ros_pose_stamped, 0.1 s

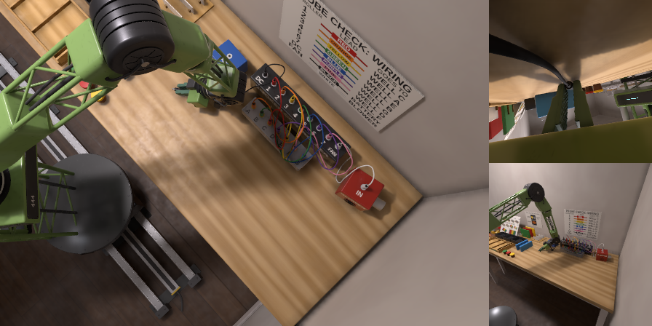R 629 260 6, -76 30 -58, -37 -93 0, 11. Camera 826 -223 1188, -1 17 -99, 99 -14 -3
pose: {position: {x: 0.6289, y: 0.2601, z: 0.0064}, orientation: {x: -0.872, y: 0.164, z: 0.452, w: 0.087}}
gripper: {position: 0.0108}

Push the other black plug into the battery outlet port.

pose: {position: {x: 0.6289, y: 0.2601, z: 0.0085}, orientation: {x: -0.873, y: 0.164, z: 0.451, w: 0.087}}
gripper: {position: 0.0000}
